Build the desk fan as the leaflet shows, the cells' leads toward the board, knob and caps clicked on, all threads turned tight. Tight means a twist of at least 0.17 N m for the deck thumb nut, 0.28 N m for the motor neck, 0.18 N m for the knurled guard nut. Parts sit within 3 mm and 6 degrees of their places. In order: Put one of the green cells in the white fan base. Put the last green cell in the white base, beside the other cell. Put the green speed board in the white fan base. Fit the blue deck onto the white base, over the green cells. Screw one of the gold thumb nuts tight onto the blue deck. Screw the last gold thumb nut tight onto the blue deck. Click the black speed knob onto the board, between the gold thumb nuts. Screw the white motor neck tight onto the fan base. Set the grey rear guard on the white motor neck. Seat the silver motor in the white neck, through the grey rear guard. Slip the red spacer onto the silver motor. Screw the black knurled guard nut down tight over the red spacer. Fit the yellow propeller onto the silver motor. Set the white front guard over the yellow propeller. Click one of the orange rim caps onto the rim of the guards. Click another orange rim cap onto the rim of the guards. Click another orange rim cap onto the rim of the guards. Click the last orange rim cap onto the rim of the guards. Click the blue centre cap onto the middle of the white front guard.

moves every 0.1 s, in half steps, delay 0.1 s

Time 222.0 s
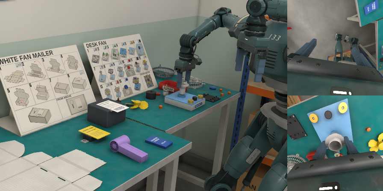C519 R556653723500600500428499431054e604575777 L585591566500600500473499596110e650537527

R502500498502614498500
R502500498502614498500
R502500498500606498500
R502500498500566498500
hold
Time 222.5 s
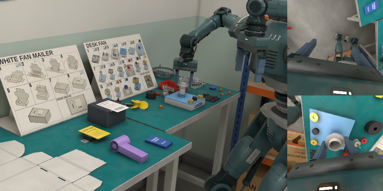C519 R556653723500600500403500524054e604574777 L585591566500600500473500596110e650537527

hold
hold
R499500496500500498510
hold
hold
hold
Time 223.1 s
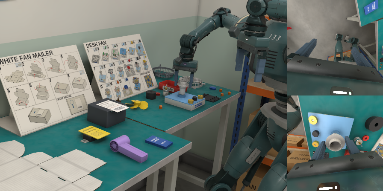C519 R556653723500600501404500528064e603575777 L585591566500600500473499596110e650537527

R500500502498474500500
R500500502498428500500e507504503
R500498500500398498500
R500498498500388498500
R502502500500386498500
